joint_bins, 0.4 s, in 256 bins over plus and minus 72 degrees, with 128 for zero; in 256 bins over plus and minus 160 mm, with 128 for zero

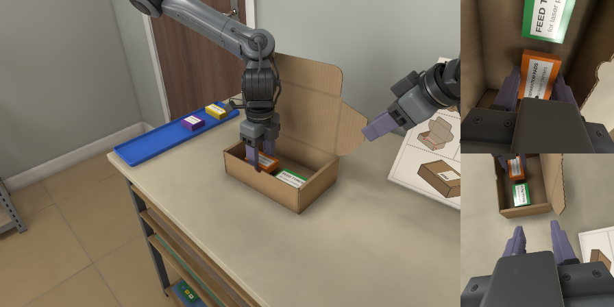R joints 10 53 -34 105 -61 -4 16, 360 -187 218, 4 65 -76, 100 2 7, 40. L joints 39 20 -89 80 -59 -43 49, 312 71 46, -1 1 -100, -100 -2 1, 49. Torso joints 617. Base. Camera -200 -417 560, 53 63 -57, 72 -68 -8

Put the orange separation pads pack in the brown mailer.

128 128 128 128 128 128 128 109 126 126 126 121 135 130 122 168 128 128 128 128
